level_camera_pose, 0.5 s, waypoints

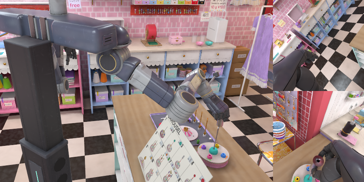R 421 609 965, 29 93 20, 56 0 -83, 13, tips 16 28 124, 16 66 125, 7 45 62, -10 43 56, -22 42 51. L -394 499 1421, 0 100 -1, -15 -1 -99, 96, tips 15 12 123, 21 -106 124, 4 -106 125, -13 -107 122, -28 -104 102. Base. Camera 858, 1 44 90, 100 -3 0
R605652491529593520556500417013t500500500i500500500m500500500r500500500l500500500 L402625605500600499485499401096t500500500i500500500m500500500r500500500l500500500 B500500500

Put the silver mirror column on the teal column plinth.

R604654492529593520556500417000t501518494i502482494
